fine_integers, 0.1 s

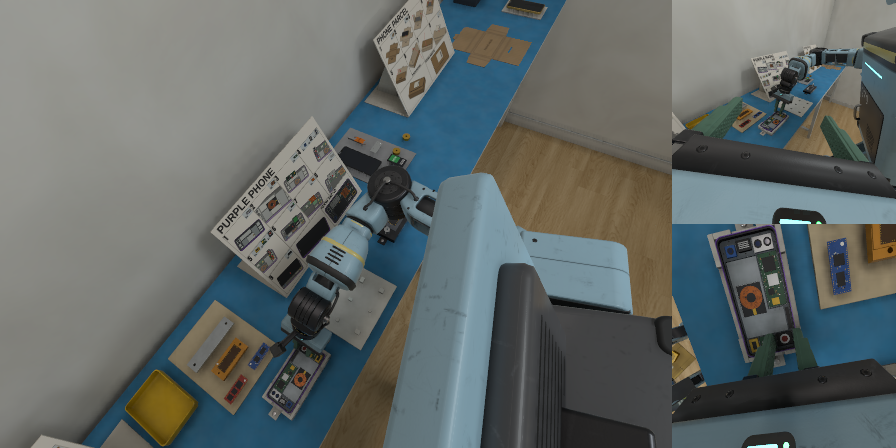R 479 -65 879, 16 28 -95, 96 -26 8, 26. L 341 329 1188, 29 -94 -16, -95 -26 -15, 110. Base. Camera 272 21 1760, 23 -44 -87, -95 -30 -10
47873,-6477,87927,-23549,-18336,-4477,2593,34054,32912,118806,14921,-12983,14289,11000,0,0,0

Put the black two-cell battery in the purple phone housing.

47873,-6477,88427,-23550,-18334,-4478,2593,34052,32909,118808,14922,-12984,14288,11000,-18,-14,0
